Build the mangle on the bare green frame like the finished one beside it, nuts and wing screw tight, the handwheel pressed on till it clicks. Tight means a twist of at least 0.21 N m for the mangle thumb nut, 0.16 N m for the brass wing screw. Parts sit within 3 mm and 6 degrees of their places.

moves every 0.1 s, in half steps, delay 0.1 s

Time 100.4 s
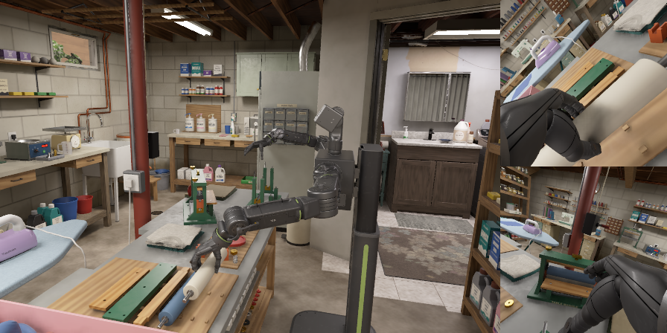C512 R506587738474585454404474507081t513490603i518589604m503590605r489590602l476588586e613575771 L466638504500600501596500473042t513488605i518434605m504434605r490434602l477436592e559584519

B485446473
B484441470
L504494502 B483438468
B482437468
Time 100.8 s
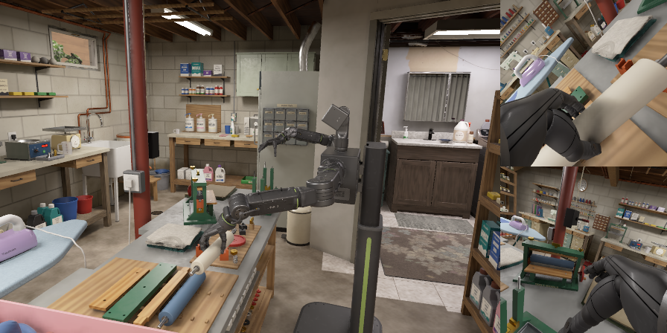C512 R531588771469585456405474516081t513490603i518589604m503590605r489590602l476588586e636575791 L469637542500600500593500464042t513488605i518434605m504434605r490434602l477436592e562584544

B482438468
B483441469
B485446472
B487452476
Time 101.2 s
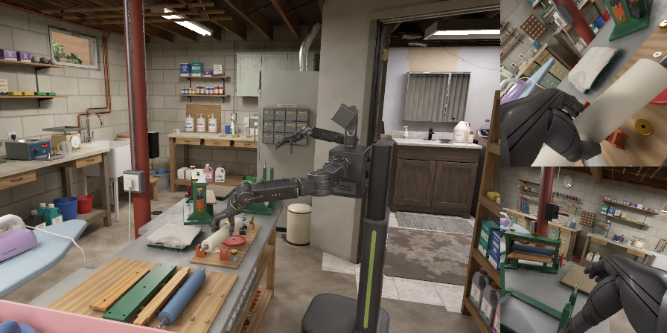C512 R559588802465584459407474525081t513490603i518589604m503590605r489590602l476588586e666574811 L476637580500600500589500455042t513488605i518434605m504434605r490434602l477436592e568584573

Lt502462487l501502500 B489461480
B492470484
B495481490
B498492496
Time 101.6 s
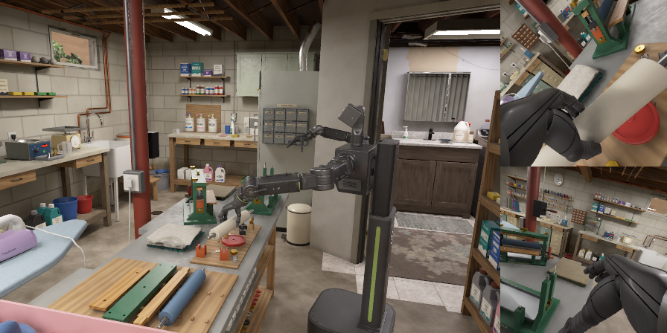C512 R577588819463584461409474531081t513490603i518589604m503590605r489590602l476588586e686574823 L481637602500600500587500450042t513488605i518434605m504434605r490434602l478436592e573585592

hold
hold
hold
hold
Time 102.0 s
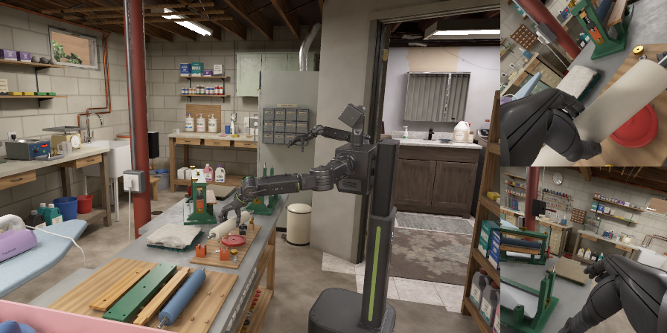C512 R577587818463585462408474531081t513490603i518589604m503590605r489590602l476588586e688574824 L481638602500600500587500450042t513488605i518434605m504434605r490434602l478436592e574585594

hold
hold
hold
hold
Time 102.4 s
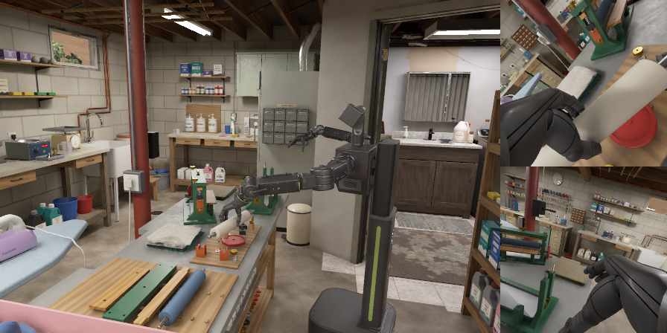C512 R578587819463585462409474531081t513490603i518589604m503590605r489590602l476588586e688574824 L481637603500600500587500450042t513488605i518434605m504434605r490434602l478436592e574584594

L505476529500502496500
L507454561503504492500
L512434598503508486500
L513424622506508485500
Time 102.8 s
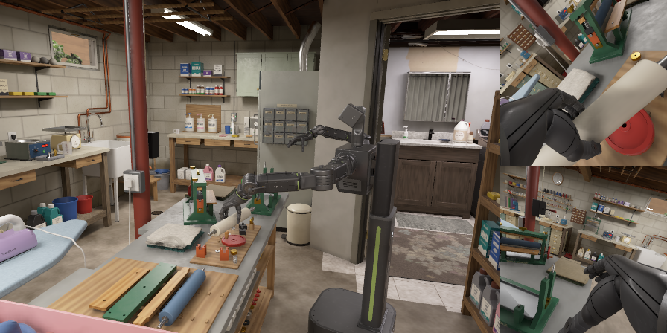C512 R577587819463585462409474531081t513490603i518589604m503590605r489590602l476588586e688574824 L482634608503600501586498449042t513488605i518434605m504434605r490434602l478436592e574584594

L518420635506508485500l499501500
L521420641506508485500
L527420644505506487500
L530424646507504489500
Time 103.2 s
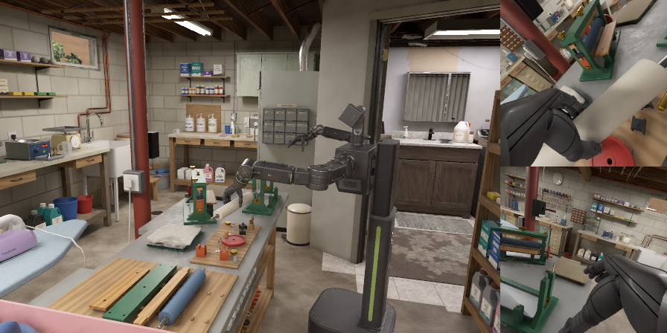C512 R577588819463585462409474531081t513490603i518589604m503590605r489590602l476588586e688574824 L484622629512599504583492445042t513488605i518434605m504434605r490434602l477436592e570584596

L536426649507502491500
L538430649507502491500
L542434649t502462487l501502500
L546438650507500495500
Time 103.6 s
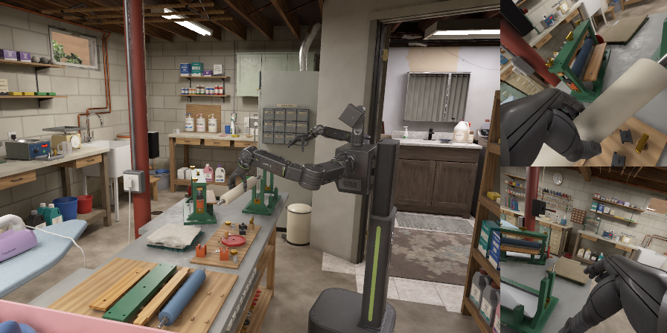C512 R577588819463585462409474531081t513490603i518589604m503590605r489590602l476588586e688574824 L490612653518598506582489443042t513488605i518434605m504434605r490434602l477436592e564584600

Re498498500 L550440650504498496500e451492545
L552444649504496498500e450488551
L556446649504494500500e450476557
L558450649504494502500e451462561
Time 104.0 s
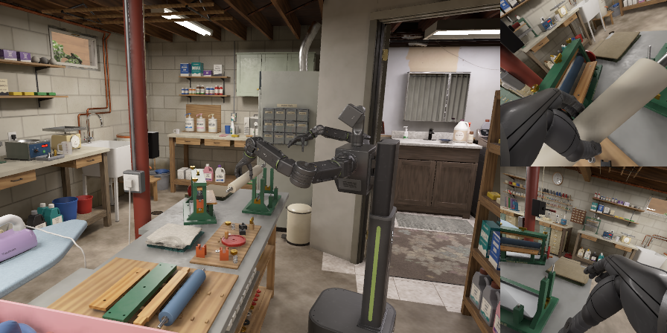C512 R577588819463585462409474531081t513490603i518589604m503590605r489590602l476588586e688574824 L497603678519598509582489444042t513488605i518434605m504434605r490434602l478436592e557584607

L560454649502492502500e452446567
L562456650502492504500e458424574
L564460650499490506500e463410582
L566464650499488506500e472394593
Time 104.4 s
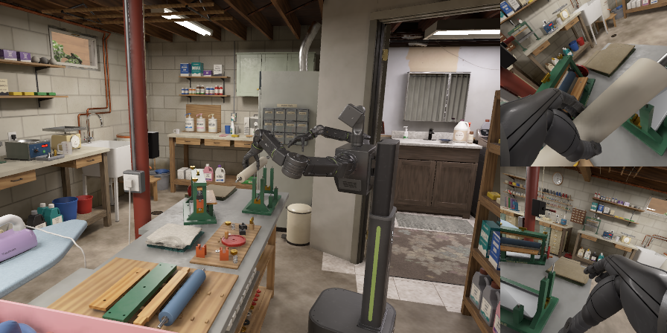C512 R577588819463585462409474531081t513490603i518589604m503590605r489590602l476588586e688574824 L506596702518598510585490448042t513488605i518434605m504434605r490434602l478436592e549576618

L568468648497486508500e480384608
L570474648497484510500e493378624
L568480648495484511500e501386639
L566490650493482511500e515392657
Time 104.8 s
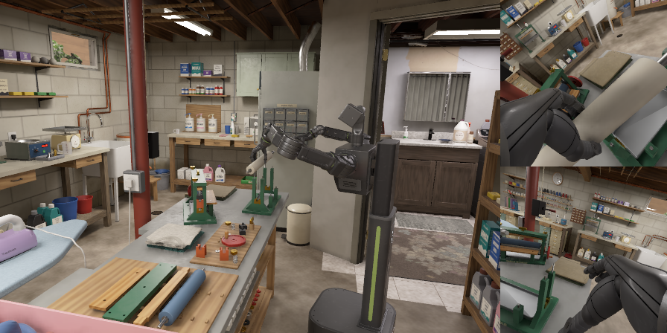C512 R578588819463585462409474531081t513490603i518589604m503590605r489590602l476588586e688574824 L517592727513599509589493454042t513488605i518434605m504434605r490434602l478436592e545559634

L562506650491482513500e522414671
L556524649491480513500e531432680
L536550631491482513500e532462672
L514570608491486513500e524494649
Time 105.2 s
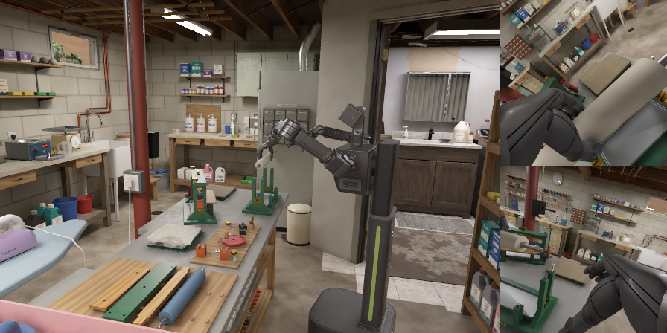C512 R578588819463585461409474531081t513490603i518589604m503590605r489590602l476588586e688574824 L526595751505600504593497464042t513488605i518434605m504434605r490434602l478436592e547543660

L492578572493490509500e510520608
L482570540e497532568
L482546516e492526535
L490522503t503462486i498521495m499512497e494516515
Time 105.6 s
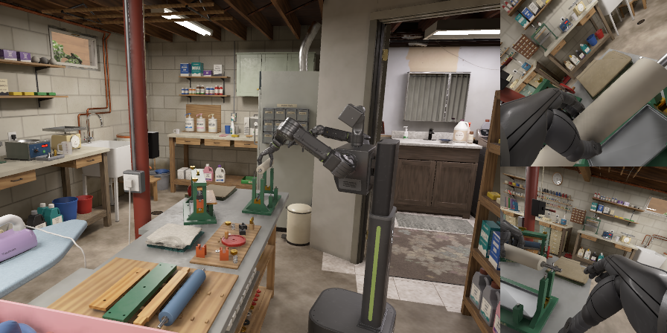C512 R578588820463584461409474531081t513490603i518589604m503590605r489590602l476588586e688574824 L525607763500600500595500470042t513488605i518434605m504434605r490434602l478436592e550543680

hold
hold
hold
hold
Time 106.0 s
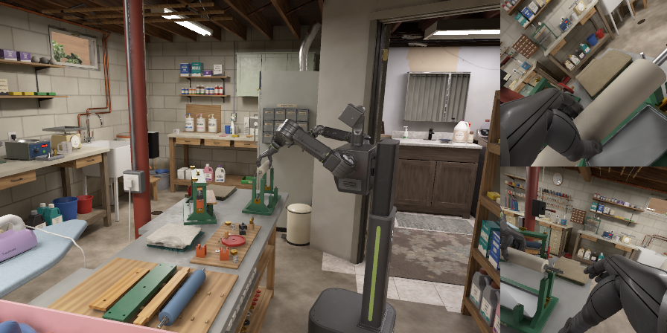C512 R578588819463584461409474531081t513490603i518589604m503590605r489590602l476588586e689575824 L524609763500600500595500470041t515487605i516433605m502434605r490434602l478437592e550545682

L500496496
Lt500463487i501522495l499501500
L501496492
L499496492
L499496492
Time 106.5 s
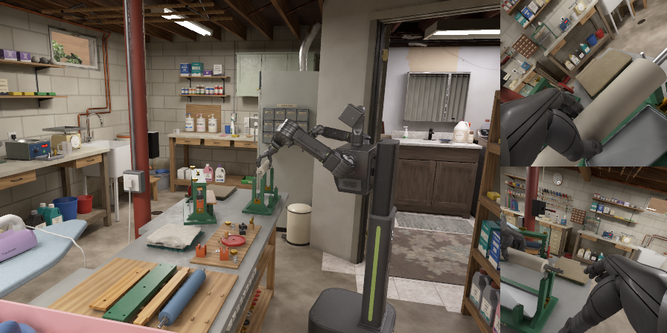C512 R578588819463584461409474531081t513490603i518589604m503590605r489590602l476588586e688575824 L524609763500600500595500470041t515488605i517434605m502434605r490434602l477437592e549545681

hold
hold
Lt499463486m501511497l500502500
hold
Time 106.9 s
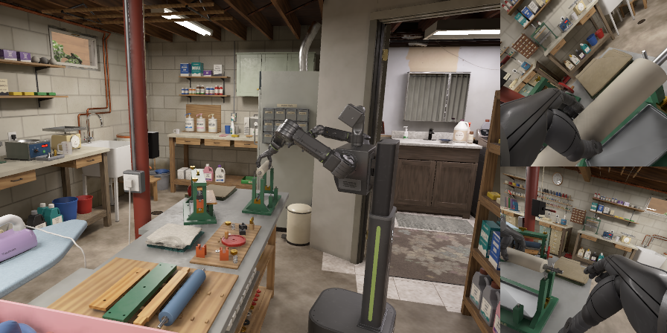C512 R578588819463584461409474531081t513490603i518589604m503590605r489590602l476588586e688575824 L524609763500600500595500470041t515488605i517434605m502434605r490434602l477437592e549545681

hold
L500504496
L498516496498502502500
L498530496
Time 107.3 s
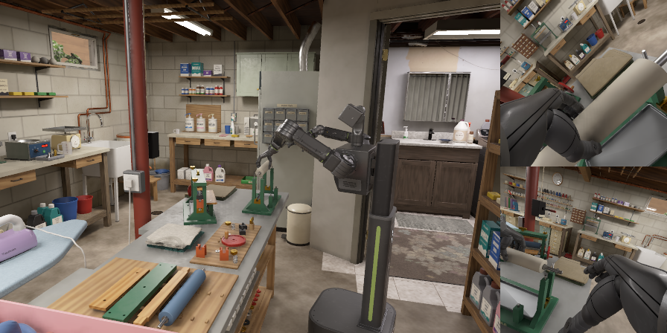C512 R578588819463584461409474531081t513490603i518589604m503590605r489590602l476588586e688575824 L524610763500600500595500470041t514488604i517434605m502434605r490434602l477437592e549546681

L498542498
L500560498
L500582498e487536523
L502598496e480554522
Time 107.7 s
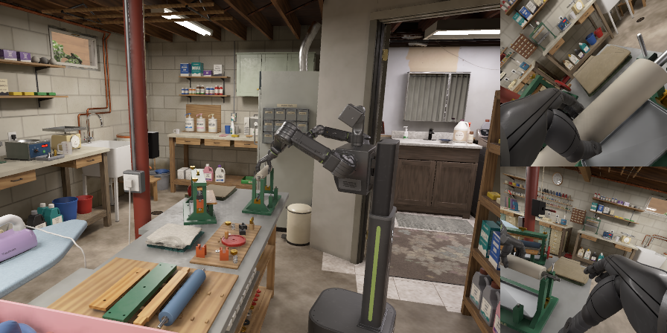C512 R578588819463584461409474531081t513490603i518589604m503590605r489590602l476588586e688575824 L523618763500600499595500469041t514488604i517434605m502434605r490434602l477437592e548549682

L502606496t499463487m501512497e474570519
L503600494e476570518
L503588494
L502566496
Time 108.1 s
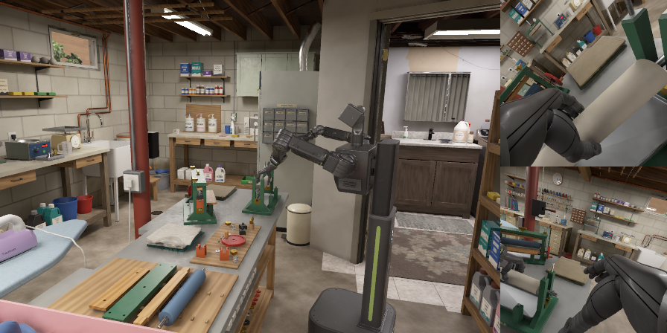C512 R578588819463584461409474531081t513490603i518589604m503590605r489590602l476588586e688574824 L523634763500600499595500469041t513488604i517434605m503434605r490434602l477437592e544558685

L502544496e489542507
L502528498e490536503
L502520496e490534499
L500516496
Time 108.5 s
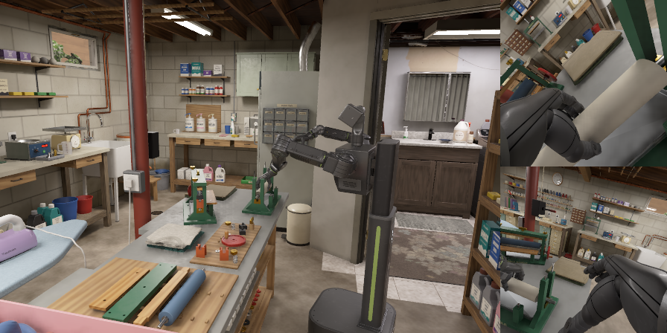C512 R578588819463584461409474531081t513490603i518589604m503590605r489590602l476588586e689575824 L523644763500600499595500469041t513488604i517434605m503434605r490434602l477437592e542565687

L500516496
L500514498
L502514498
L502508498
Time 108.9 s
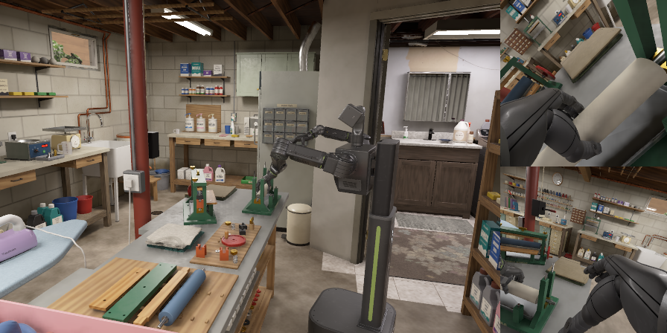C512 R578588819463584461409474531081t513490603i518589604m503590605r489590602l476588586e688575824 L523647763500600499595500469041t513488604i517434605m503434605r490434602l477438592e541569687

L502504496
hold
hold
L500494498
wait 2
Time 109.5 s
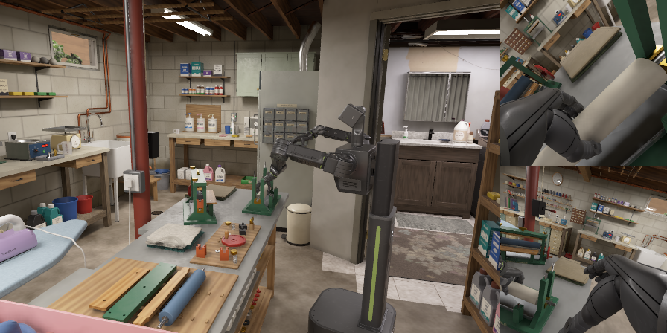C512 R578588819463584461409474531081t513490603i518589604m503590605r489590602l476588586e688575824 L523648763499600499595500469041t513488604i517434605m503434605r490434602l477438592e541570687

hold
L502498496t498466489i500519496m501510497r500504500
Lt498484497i500509499m501505499r500502500l500501500
L502498496500500500500t500501500i500499500m500499500r500499500l500499500
Lt500501500
Lt500501500i500499500m500498500r500498500l500498500
Lt500501500i500498500m500498500r500498500l500497500
